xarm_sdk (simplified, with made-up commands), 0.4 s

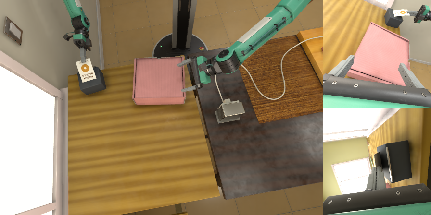R 585 -514 996, 95 18 -26, -25 -10 -96, 0. L 680 16 1062, 6 -79 -61, -95 -23 20, 110. Base. Camera 1067 -4 1782, -31 -8 -95, -10 99 -5
right.set_servo_cartesian([585.2, -513.6, 996.5, -105.3, -3.0, -78.2])
right.set_gripper_position(0)
left.set_servo_cartesian([680.0, 16.3, 1061.6, 161.7, -50.0, -62.2])
left.set_gripper_position(850)
base.move(0.0, 0.0, 0.0)

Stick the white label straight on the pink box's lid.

right.set_servo_cartesian([580.6, -462.9, 1066.7, -105.7, -2.2, -80.2])
right.set_gripper_position(1)
left.set_servo_cartesian([679.2, 16.5, 1062.2, 161.8, -50.0, -62.2])
